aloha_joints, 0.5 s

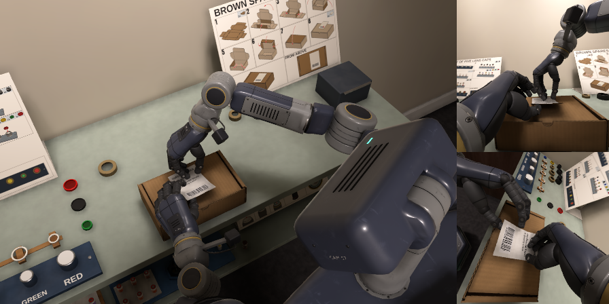R joints 9 81 -70 58 90 -78 -28, 553 36 884, -11 -11 -99, 26 96 -13, 12, tips 15 33 124, 21 61 126, 4 60 125, -13 61 122, -27 63 109. L joints 87 30 -122 122 -44 -36 98, 488 79 900, 71 -49 -51, -68 -29 -67, 27, tips 15 -26 124, 21 -68 125, 4 -68 125, -13 -68 121, -28 -70 109. Torso joints 466. Base. Camera -99 283 1758, 57 -31 -76, -50 -87 -2
[1.516, 0.525, -2.130, 2.137, -0.767, -0.625, 1.718, 0.28, 0.015, -0.026, 0.124, 0.021, -0.068, 0.125, 0.004, -0.068, 0.125, -0.013, -0.068, 0.121, -0.028, -0.070, 0.109, 0.163, 1.420, -1.225, 1.018, 1.562, -1.359, -0.481, 0.13, 0.015, 0.033, 0.124, 0.021, 0.061, 0.126, 0.004, 0.060, 0.125, -0.013, 0.061, 0.122, -0.027, 0.063, 0.109, 0.466, 0.000, 0.000, 0.000]

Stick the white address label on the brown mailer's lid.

[1.574, 0.598, -2.231, 2.182, -0.843, -0.658, 1.821, 0.29, 0.015, -0.026, 0.124, 0.021, -0.068, 0.125, 0.003, -0.068, 0.125, -0.013, -0.068, 0.121, -0.028, -0.070, 0.109, 0.160, 1.411, -1.231, 1.007, 1.561, -1.358, -0.489, 0.19, 0.015, 0.033, 0.124, 0.021, 0.061, 0.126, 0.003, 0.073, 0.130, -0.013, 0.062, 0.122, -0.027, 0.063, 0.109, 0.467, 0.000, 0.000, 0.000]
